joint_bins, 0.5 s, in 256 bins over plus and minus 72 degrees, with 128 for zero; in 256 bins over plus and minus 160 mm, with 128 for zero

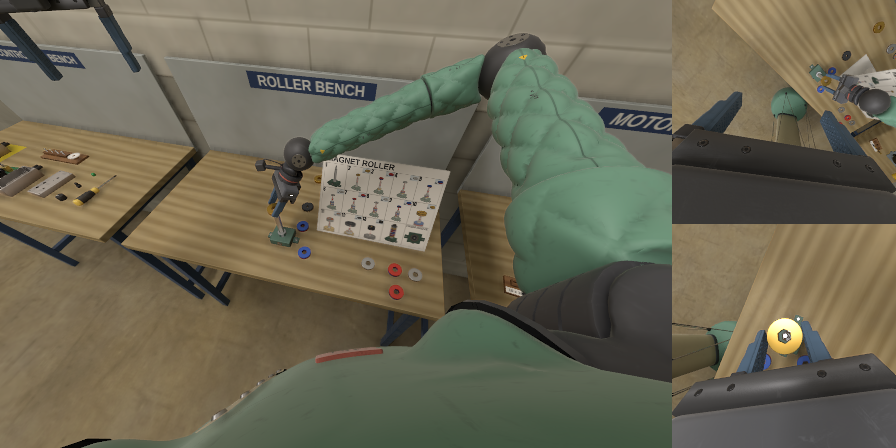R joints 95 36 -116 115 -85 37 -22, 656 22 184, -3 53 -85, 100 6 1, 47. L joints 121 51 -98 110 -67 98 -121, 686 238 590, 0 0 -100, 0 -100 0, 110. Torso joints 847. Base. Head -18 53. Camera 136 -20 737, 57 -19 -80, -31 -95 0

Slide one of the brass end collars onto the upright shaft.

123 126 126 125 123 125 128 85 128 128 128 128 128 128 128 255 130 128 128 128 128 128
